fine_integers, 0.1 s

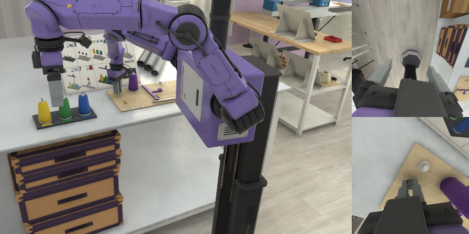R 274 -676 919, 0 0 -100, -64 -77 0, 15. L 555 113 1288, 0 0 -100, 0 -100 0, 94. Base. Camera 532 1013 1689, -29 -83 -48, -95 31 4
27353,-67639,91927,29538,-10583,19,1493,55481,11322,128777,-31403,-6,3,9400,0,0,0

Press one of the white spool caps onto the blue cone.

30368,-65043,94901,29533,-10586,0,20,55492,11453,128767,-31420,-8,5,9400,-1,4,0
